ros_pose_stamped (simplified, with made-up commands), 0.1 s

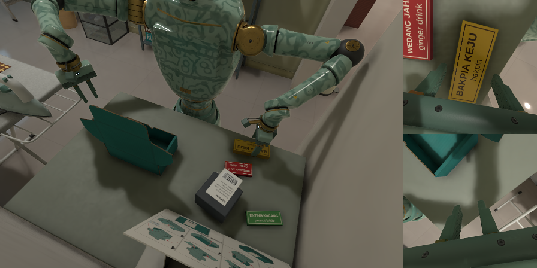R 475 -238 961, 1 18 -98, 87 -49 -8, 29. L 311 388 827, 2 -9 -100, -98 -21 0, 79. Base. Camera 879 341 1532, -58 -19 -79, -39 92 6
right_pose: {position: {x: 0.4753, y: -0.2384, z: 0.9608}, orientation: {x: -0.861, y: -0.500, z: -0.047, w: 0.075}}
right_gripper: {position: 0.0288}
left_pose: {position: {x: 0.3113, y: 0.3877, z: 0.8267}, orientation: {x: 0.779, y: -0.626, z: 0.034, w: 0.030}}
left_gripper: {position: 0.0786}
base: {forward: 0.0000, left: 0.0000, turn_left: 0.000}

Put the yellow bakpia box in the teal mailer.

right_pose: {position: {x: 0.4753, y: -0.2386, z: 0.9606}, orientation: {x: -0.861, y: -0.500, z: -0.047, w: 0.076}}
left_pose: {position: {x: 0.3119, y: 0.3848, z: 0.8053}, orientation: {x: 0.780, y: -0.625, z: 0.033, w: 0.025}}
left_gripper: {position: 0.0756}
base: {forward: 0.0001, left: 0.0001, turn_left: 0.000}
